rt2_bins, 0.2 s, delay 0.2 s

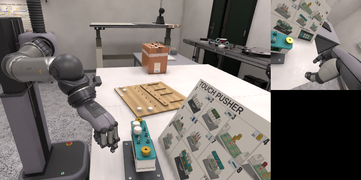R 362 -722 928, 1 1 -100, 68 -74 0, 19, tips 13 17 105, 12 61 106, 6 36 62, -8 34 55. Base. Camera 362 -1067 1220, 19 90 -39, 98 -19 2

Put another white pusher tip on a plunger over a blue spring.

0 137 159 124 128 128 128 186 128 126 128 128 130 128 128 128 128 128 128 128 128 128 128
